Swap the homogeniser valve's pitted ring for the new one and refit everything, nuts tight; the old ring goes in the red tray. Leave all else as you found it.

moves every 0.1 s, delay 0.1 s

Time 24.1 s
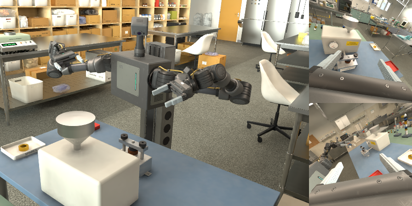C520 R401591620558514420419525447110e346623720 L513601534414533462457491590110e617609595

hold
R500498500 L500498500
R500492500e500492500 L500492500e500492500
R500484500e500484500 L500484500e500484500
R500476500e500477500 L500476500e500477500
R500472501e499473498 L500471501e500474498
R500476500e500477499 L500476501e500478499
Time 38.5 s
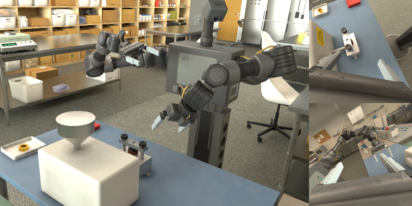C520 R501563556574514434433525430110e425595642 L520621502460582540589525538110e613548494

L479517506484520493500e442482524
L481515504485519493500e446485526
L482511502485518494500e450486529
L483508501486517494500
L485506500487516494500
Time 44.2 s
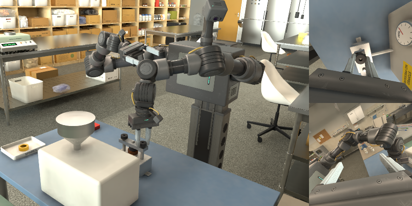C520 R501563556574514434433525430110e425595642 L499639504499600500415500448028e558556518

L502500498500441499500e500498501
R501500499 L502500499500440499500e499500501
L502500499500440499500e499501501
L502500499500440500500e500500500
L502500499500441500500e499499501
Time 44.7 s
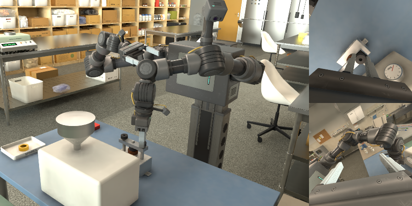C520 R501563556574514434433525430110e425595642 L499639503500600500499500400028e558555518

L502500500501441500500
L502500500501441500500e500506498
L501500501501441500500e499505499
L501500501500444500500
L501500501500462500500
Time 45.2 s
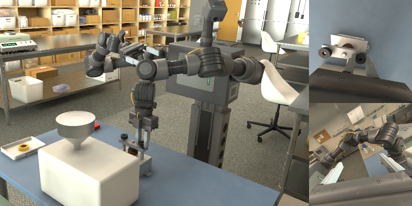C520 R501563556574514434433525430110e425595641 L499639503500600499584500445028e558557518

hold
L501500501500497500500
hold
hold
L501500501501500500510
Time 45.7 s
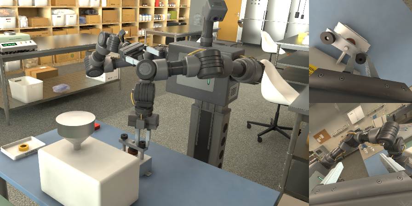C520 R501563556574514434433525430110e425595641 L499639503500600499597500476028e558558518

hold
hold
hold
L500500500500513500500
L500500500500534500500
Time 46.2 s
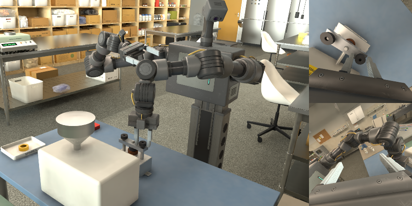C520 R502563556574514434433525430110e425595642 L499639503500600500597500476038e558558517

L500499500500552500500
L500499501500559500500
L500499500500559501500
L500500500500559500500e501485505
R500500500 L500500500500559500500
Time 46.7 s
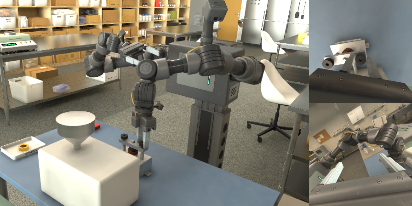C520 R501563556574514434433525430110e425595642 L499639503500600500543500410038e558554519

L500500500500560500500
L500500501500560500500e501495502
L500499500500560500500
L500499500500559500500e501499500
L500499499500559500500e502500499
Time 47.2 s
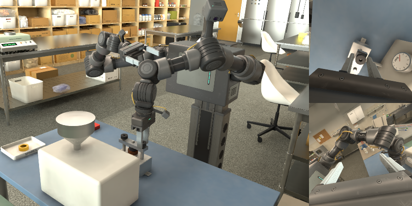C520 R501563556574514434433525430110e425595642 L499639503500600500446500416038e558550521

L500500500500559500500e501503498
L500500500500559500500e500500500
L500500500500560500500e500498501
L500500500500560500500e501499500
L500500500500559500500e500501500
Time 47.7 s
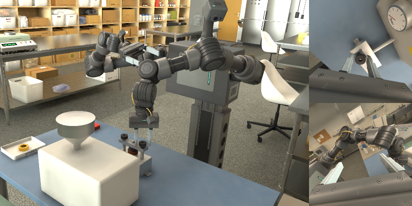C520 R501563556574514434433525430110e425595642 L499639503500600500400500500038e558549521

L500500500500559500500e500501500
L501500500500559500500e500499500
L501499500500560500500e500499500
L500499500500560500500e501499500
L500500500500560500500e500501500
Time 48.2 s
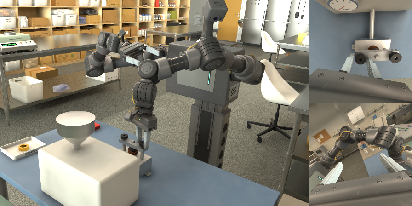C520 R501563556574514434433525430110e425595642 L499639503500600500447500585038e558549521

L500500500500559500500e500500500
L500500500500559500500e501501499
L500500500500559500500e501499500
L500500500500559500500e501500500
L500500500500559500500e500500500
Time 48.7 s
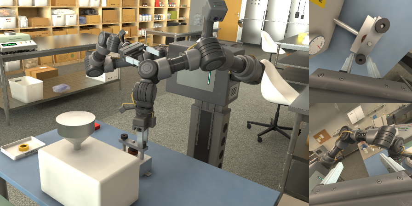C520 R501563556574514434433525430110e425595642 L499639503500600500543500590038e558549521

L500500500500560500500e500499500
L501500500500560500500
L501500500500559500500
L500499500500559500500
L500499500500559500500
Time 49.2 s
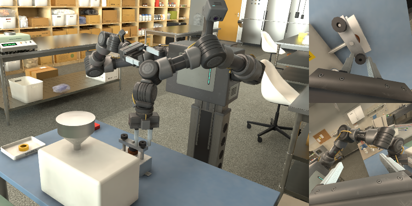C520 R501563556574514434433525430110e425595642 L499639503500600500599500511038e558547522

L500500501500547500500
L501500500500526500500
hold
L500499500500501500500
L500499500500500500481
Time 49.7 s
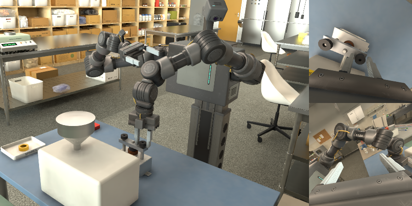C520 R501563556574514434433525430110e425595642 L499639503500600500591500459038e557543525

hold
hold
L500500500
hold
hold
hold
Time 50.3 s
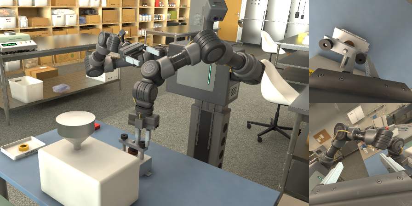C520 R501563556574514434433525430110e425595642 L499639503500600500591500459029e557543525

hold
L500500500500477500500
L500500500500455500500
L500500500500441500500
L500500500500441500500
L500500500500441500500e502517490
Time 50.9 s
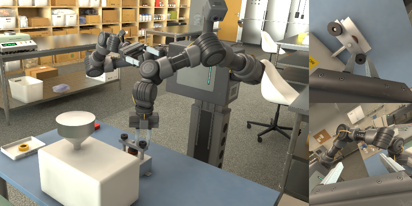C520 R501563556574514434433525430110e425595642 L499639503500600500599500517029e557545523

L500500500500441500500
L500500500500441500500
L500500500500441500500
L500500500500441500500
L500500500500441500500e500508497
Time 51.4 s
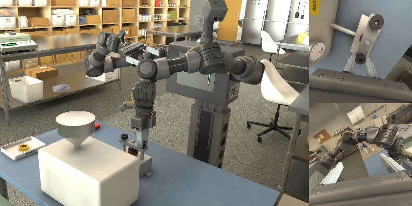C520 R501563556574514434433525430110e425595642 L499638503500600500539500592029e558553519

L500500500500441500500e501502499
L500500500500441500500e501499500
L500500500500441500500e502501499
L500500500500441500500e501501499
L500500500500440500500e501499500
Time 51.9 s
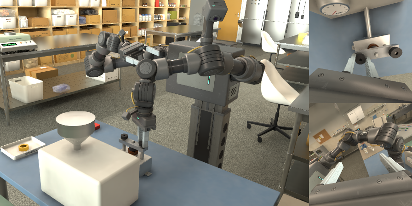C520 R501563556574514434433525430110e425595642 L499638503500600500443500582029e558555519

L500500500500440500500e501499500
L500500500500440500500e501499500
L500500500500441500500
L500500500500441500500e501501499
L500500500500440500500e501499500
